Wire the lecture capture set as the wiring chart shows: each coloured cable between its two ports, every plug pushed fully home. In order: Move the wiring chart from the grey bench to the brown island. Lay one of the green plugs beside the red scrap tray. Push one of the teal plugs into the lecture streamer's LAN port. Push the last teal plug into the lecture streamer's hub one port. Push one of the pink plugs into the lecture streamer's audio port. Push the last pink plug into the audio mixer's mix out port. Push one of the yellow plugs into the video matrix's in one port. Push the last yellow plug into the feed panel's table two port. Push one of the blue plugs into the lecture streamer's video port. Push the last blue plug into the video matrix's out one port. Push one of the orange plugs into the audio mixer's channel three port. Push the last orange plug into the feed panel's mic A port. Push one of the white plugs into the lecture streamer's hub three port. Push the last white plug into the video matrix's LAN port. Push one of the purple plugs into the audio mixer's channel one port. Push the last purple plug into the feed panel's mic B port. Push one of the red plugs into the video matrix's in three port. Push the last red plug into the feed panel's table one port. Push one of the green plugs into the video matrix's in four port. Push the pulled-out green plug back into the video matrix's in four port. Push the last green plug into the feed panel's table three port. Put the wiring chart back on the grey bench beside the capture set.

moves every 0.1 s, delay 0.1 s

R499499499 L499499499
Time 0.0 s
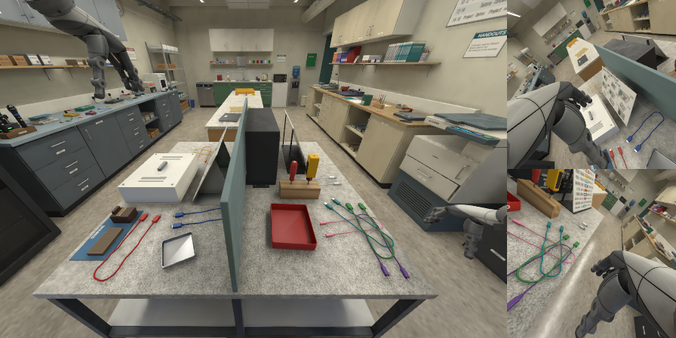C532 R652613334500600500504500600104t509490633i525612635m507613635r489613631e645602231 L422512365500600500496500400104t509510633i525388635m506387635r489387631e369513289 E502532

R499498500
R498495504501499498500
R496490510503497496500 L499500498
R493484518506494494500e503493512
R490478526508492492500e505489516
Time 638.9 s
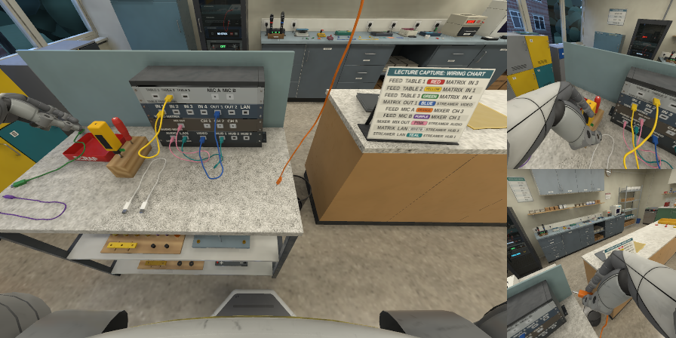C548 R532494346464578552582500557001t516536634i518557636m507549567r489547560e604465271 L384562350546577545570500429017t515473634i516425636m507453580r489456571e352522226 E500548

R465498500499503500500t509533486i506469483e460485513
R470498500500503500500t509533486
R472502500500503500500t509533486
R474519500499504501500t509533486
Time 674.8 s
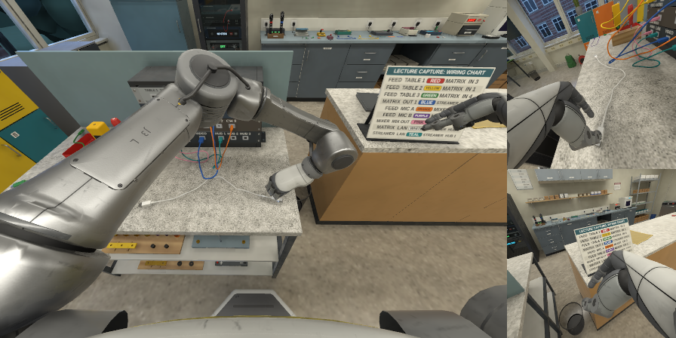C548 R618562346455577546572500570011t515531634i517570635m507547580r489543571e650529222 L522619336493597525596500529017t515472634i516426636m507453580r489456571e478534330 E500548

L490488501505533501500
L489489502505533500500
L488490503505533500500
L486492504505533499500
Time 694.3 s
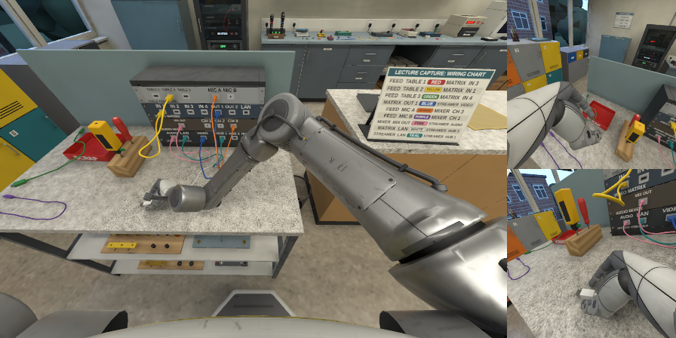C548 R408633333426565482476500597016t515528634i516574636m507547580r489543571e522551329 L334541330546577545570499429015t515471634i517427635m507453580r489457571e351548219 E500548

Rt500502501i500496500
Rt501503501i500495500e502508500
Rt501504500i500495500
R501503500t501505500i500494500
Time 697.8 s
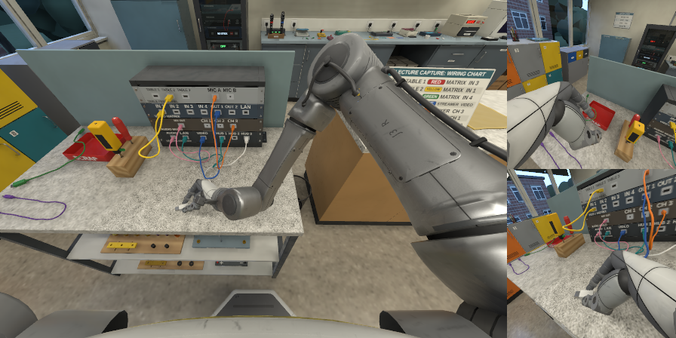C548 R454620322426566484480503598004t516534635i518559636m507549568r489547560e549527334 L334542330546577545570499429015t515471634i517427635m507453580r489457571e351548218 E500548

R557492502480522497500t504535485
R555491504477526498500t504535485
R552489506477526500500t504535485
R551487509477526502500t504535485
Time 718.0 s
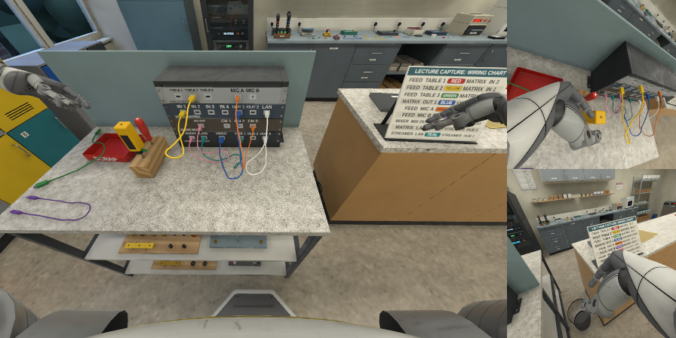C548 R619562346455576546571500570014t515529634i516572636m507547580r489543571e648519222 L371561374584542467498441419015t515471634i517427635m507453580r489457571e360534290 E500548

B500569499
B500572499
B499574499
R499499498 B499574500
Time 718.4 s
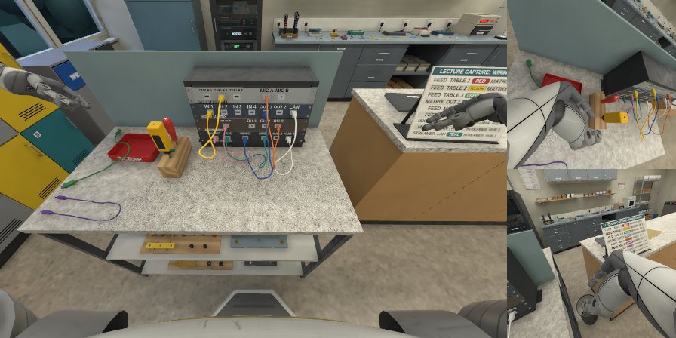C548 R619562347455577546571500570014t515529634i516572636m507547580r489543571e649519222 L371561374584542467498441419015t515471634i517427635m507453580r489457571e360534290 E500548

B499573499
B500572499
B500570499
B499566500
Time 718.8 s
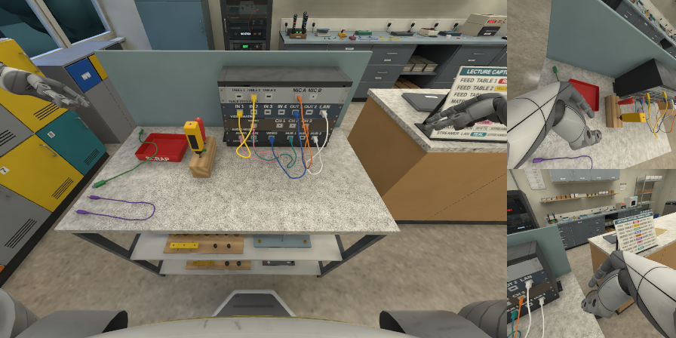C548 R619562346455577546571500570014t515529634i516572636m507547580r489543571e649519222 L371561374584542467498441419015t515471634i517427635m507453580r489457571e361534291 E500548

B499561500
B500555499
B500549499
B499542500
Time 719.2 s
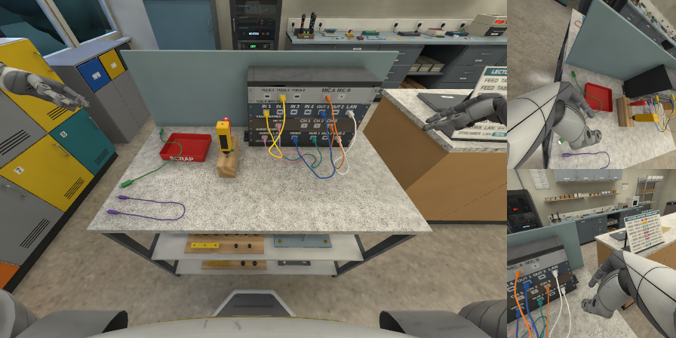C548 R619561346455577546571500570014t515529634i516572636m507547580r489543571e650519222 L371561374584542467498441419015t515471634i517427635m507453580r489457571e361534290 E500548

B499534500
B500526500
B500518500
B500509500
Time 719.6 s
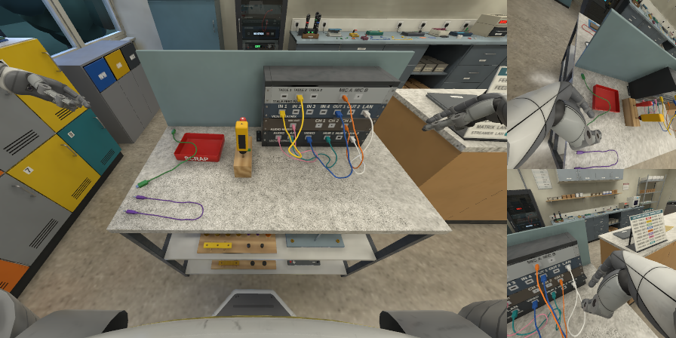C548 R619561346455577546572500570014t515529634i516572636m507547580r489543571e649519222 L372561374584542467498441419015t515471634i517427635m507453580r489457571e361534290 E500548

hold
hold
hold
hold
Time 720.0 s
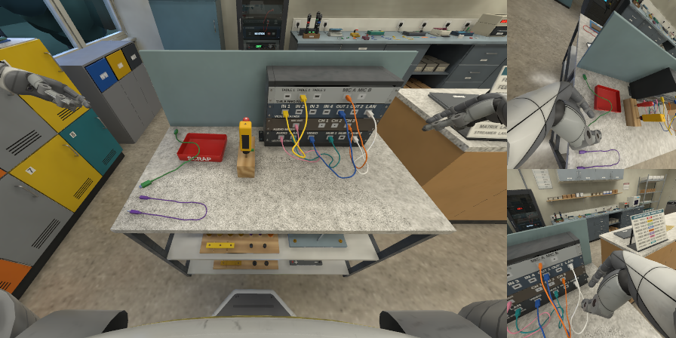C548 R619562346455577546572500570014t515529634i516572636m507547580r489543571e649519222 L371561374584542467498441419015t515471634i517427635m507453580r489457571e360534290 E500548

hold
hold
hold
hold
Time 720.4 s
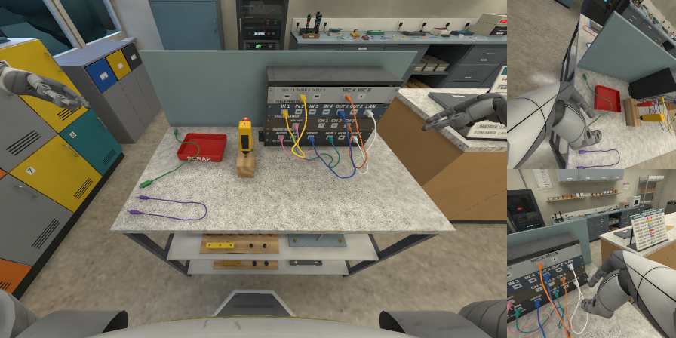C548 R619562346455577546571500570014t515529634i516572636m507547580r489543571e649519222 L371561374584542467498441419015t515471634i517427635m507453580r489457571e361534290 E500548

L512498491501498500500
L521498484501494501500
L524504478503483502500
L523511477506473503500
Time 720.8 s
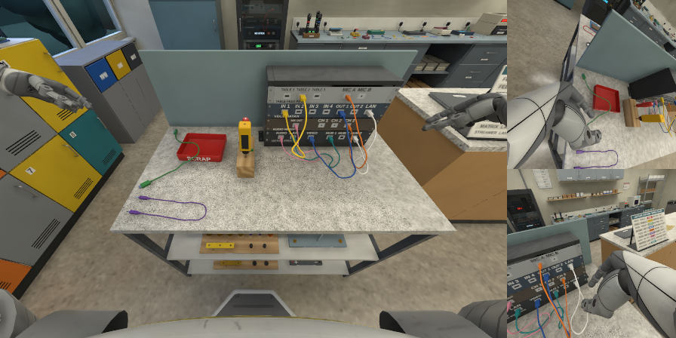C549 R619562346455577546571500570014t515529634i516572636m507547580r489543571e649519221 L377561370586543472503442419015t515471634i517427635m507453580r489457571e354529275 E500548

L523514476507468504500
L523516477506466505500
L523517480505467506500
L522517482504470506500
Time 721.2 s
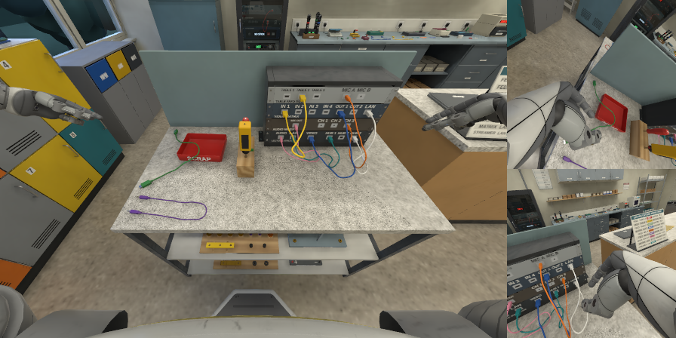C548 R619562347455577546571500570014t515529634i516572636m507547580r489543571e649519223 L386569364585550515543450425015t515471634i517427635m507453580r489457571e350521248 E500548

L521515483503473505500
L519513484502477505500
L517512486501479505500
L515514487500478505500
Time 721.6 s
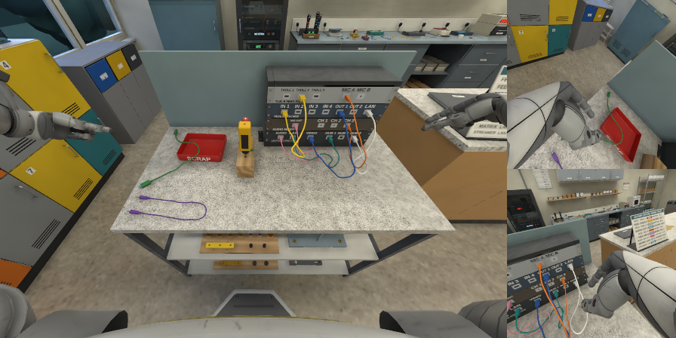C548 R619562347455577546571500570014t515529634i516572636m507547580r489543571e649519223 L393575358570554547571457444015t515471634i517427635m507453580r489457571e351517240 E500548

L516515488500476506500
L518516488500473507500
L520517487499470508500
L522519486498467508500
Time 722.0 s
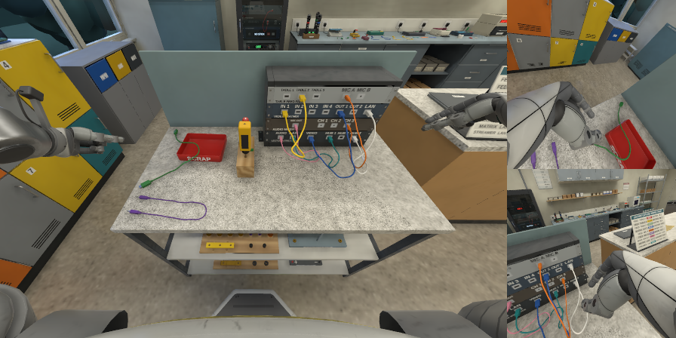C548 R619562347455577546572500570014t515529634i516572636m507547580r489543571e649519223 L400582354546558567589464471015t515471634i517427635m507453580r489457571e351520251 E500548

L524521486497465508500
L524522487496465508500e523536603
L523521488495467508500e535534599
L522520488494469507500e545518588
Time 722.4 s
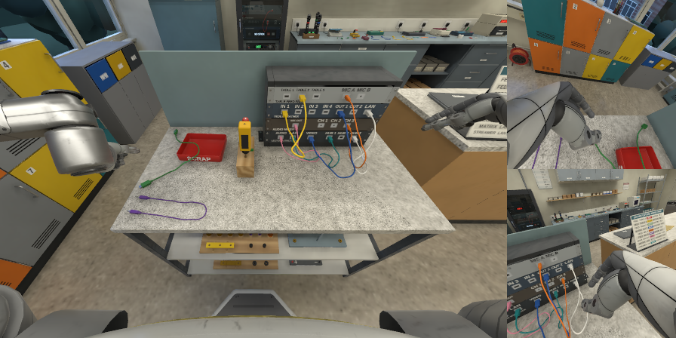C548 R619562347455577546572500570014t515529634i516572636m507547580r489543571e649519222 L406590349510563577595471511015t515471634i517427635m507453580r489457571e355530278 E500548

L522521488493469506500e556494580
L521521488493468506500e564482571
L520521489492466506500e562489559
L519522489491465505500e552501545
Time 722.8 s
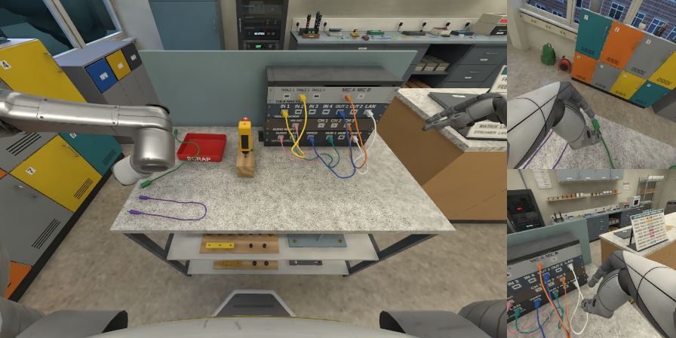C548 R619562346455577546572500570014t515529634i516572636m507547580r489543571e649519222 L414600344468568567580481557015t515471634i517427635m507453580r489457571e382530315 E500548

L517524490490465503500e546506535
L514526491491465501500e539504526
L510527492491465500500e533505520
L507528493491466499500e526506515
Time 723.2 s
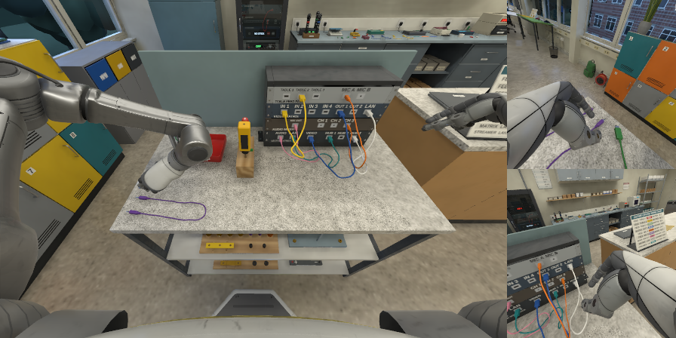C548 R619562346455577546572500570014t515529634i516572636m507547580r489543571e648519222 L420609339442571540549491587015t515471634i517427635m507453580r489457571e395531324 E500548

L501527495493472498500e517509510
L495525497496484498500e507511505
L492518498
L495508498
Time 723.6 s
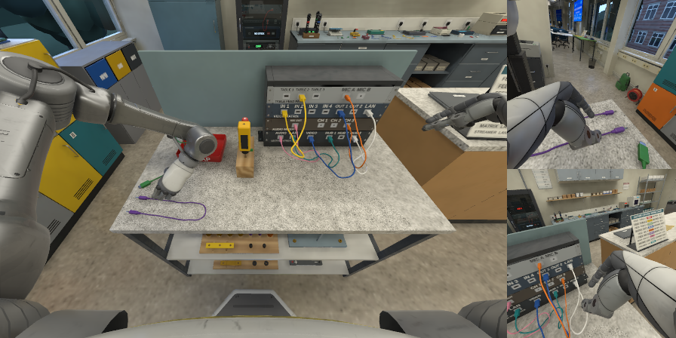C549 R619562346455577546572500570014t515529634i516572636m507547580r489543571e648519221 L420622336433574509512500599015t515471634i517427635m507453580r489457571e401535328 E500548

L498501498
hold
hold
hold
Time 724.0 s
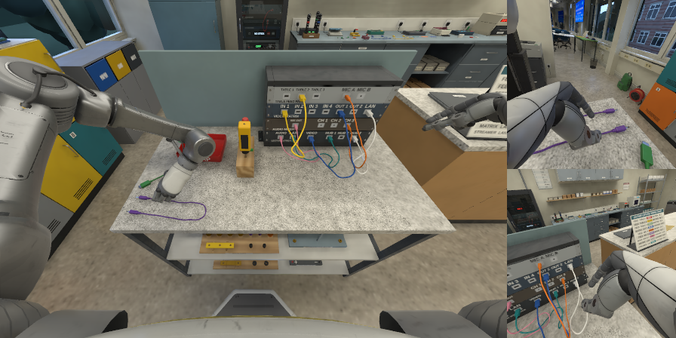C548 R619562346455577546572500570014t515529634i516572636m507547580r489543571e649519221 L419623336434574509513500599015t515471634i517427635m507453580r489457571e401536328 E500548

hold
L497500499
L496501499
hold
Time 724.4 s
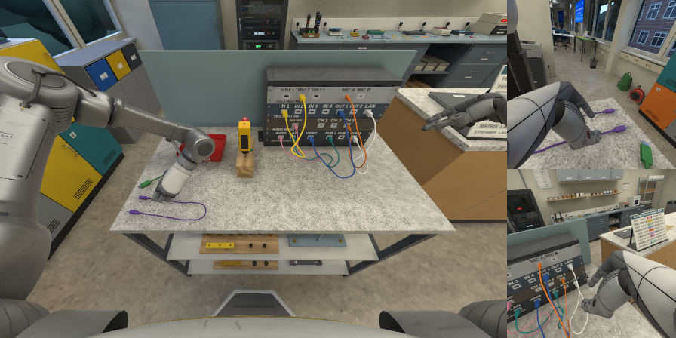C548 R619562346455577546571500570014t515529634i516572636m507547580r489543571e648519221 L419623336434574508513500599015t515471634i517427635m507453580r489457571e401536328 E500548

hold
hold
L487502500
L474504502500499500500
L466507503
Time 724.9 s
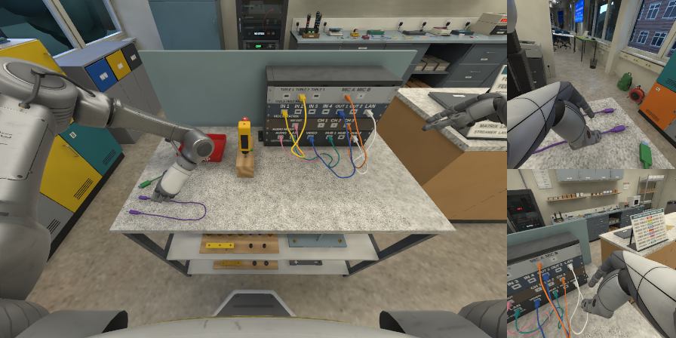C548 R619562346455576546571500570014t515529634i516572636m507547580r489543571e648519221 L415624336434574508513500599015t515471634i517427635m507453580r489457571e397536326 E500548

L467509503500499500500
L472510503
L479511502500499500500
L484512501
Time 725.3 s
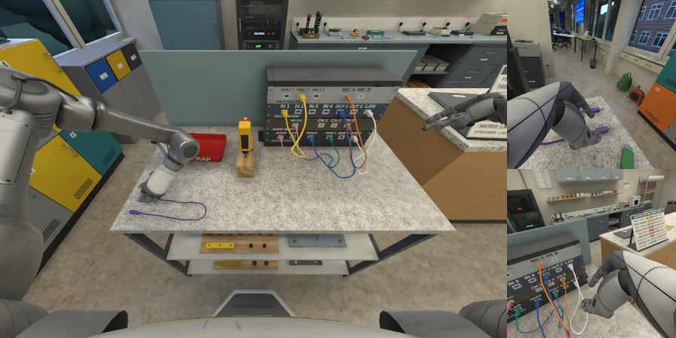C548 R619562346455577546571500570014t515529634i516572636m507547580r489543571e649519222 L403628338434574507511500599015t515471634i517427635m507453580r489457571e393538324 E500548

L489512500
L494511500
L497510500
L498506499
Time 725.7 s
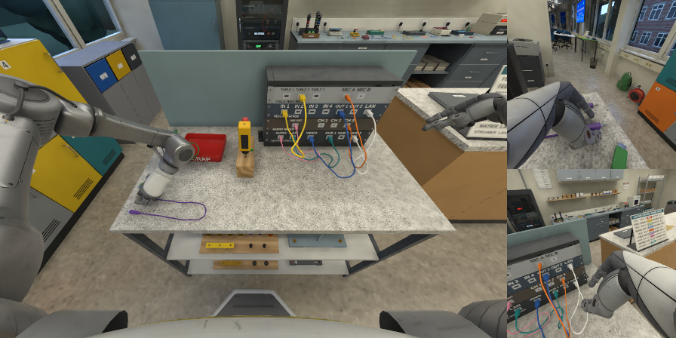C548 R619562346455577546571500570014t515529634i516572636m507547580r489543571e649519221 L400633339433574506510501599015t515471634i517427635m507453580r489457571e392541324 E500548

hold
Lt500499500i499502500
Lt501497500i500504500
Li500504500
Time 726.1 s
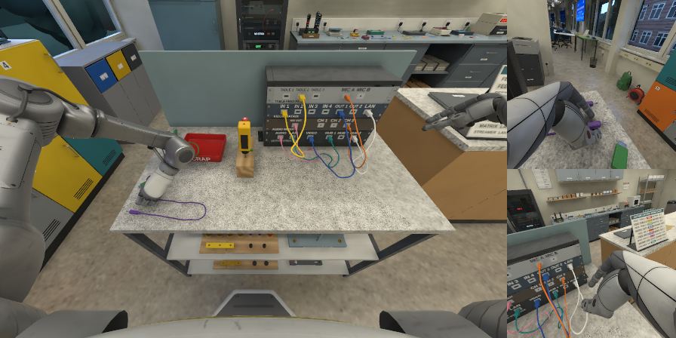C548 R619562346455576546571500570014t515529634i516572636m507547580r489543571e648519222 L399633339433574507510500599014t515471634i516428635m507453580r489457571e392541324 E500548

Lt500497501i500505500
Li500504500
Lt500496500i500505500
Lt501494500i501505500
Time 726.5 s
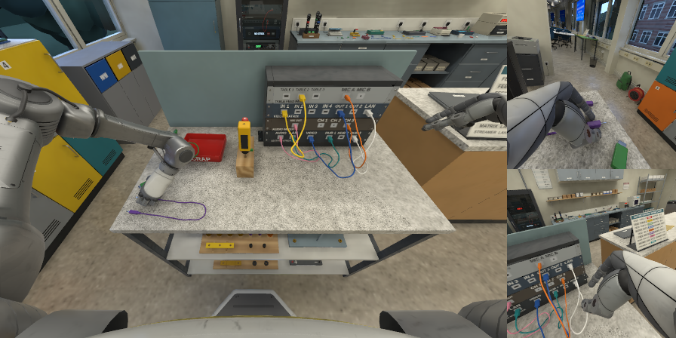C548 R619562346455576546571500570014t515529634i516572636m507547580r489543571e648519222 L399633339433574507510499599010t515469635i517433635m507453580r489457571e392541324 E500548

Li501505500
L498503498t501493500i500505500
L498503498499500500500t501492499i500505500
Lt502491499i501505500
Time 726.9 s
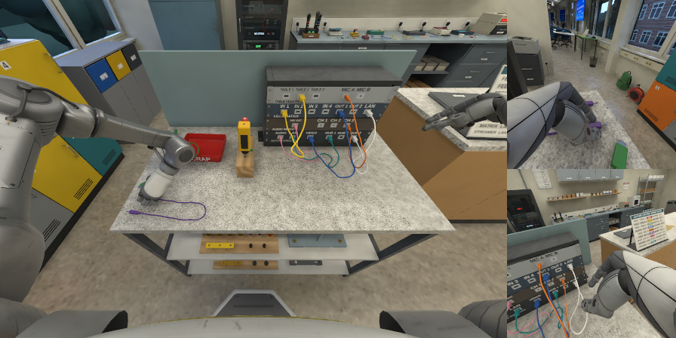C548 R619562346455576546571500570014t515529634i516572636m507547580r489543571e648519222 L399633339433574508510499599006t515468635i517439636m507453580r489457571e392540324 E500548

Lt502490499i501505500
Lt501492498i501504498m500500499
Lt502485495i502511495m500500497r500499498
Lt502479493i502516493m500500496r500500497
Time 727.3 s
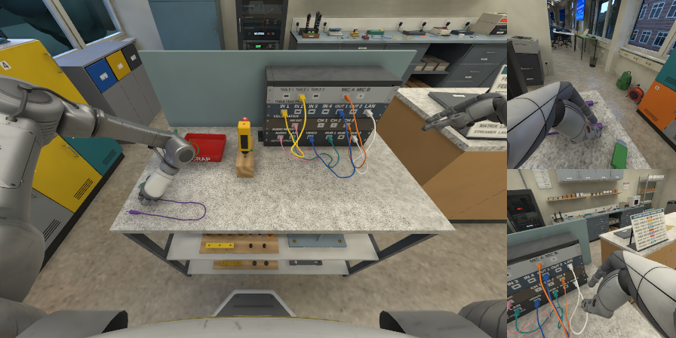C548 R619562346455576546571500570014t515529634i516572636m507547580r489543571e648519222 L399633339433574508511499599003t516466636i518442636m507453580r489457571e392540324 E500548

Lt502478493r500500497
Lt502479493i503516494m500500497r500500497
Lt502479493m500500497r500500497
Lt502479493m500500497r500500497
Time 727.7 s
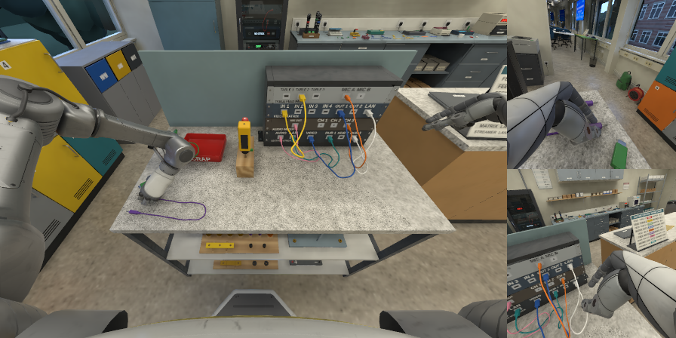C548 R619562346455577546571500570014t515529634i516572636m507547580r489543571e648519222 L399633339433574508511499599002t516465635i518443635m507453576r489456567e392540324 E500548

Lt502479493m500500497r500499497
Lt502479493m500500497r500499497
Lt502479493m500500497r500499497
Lt502480493m500500497r500499497
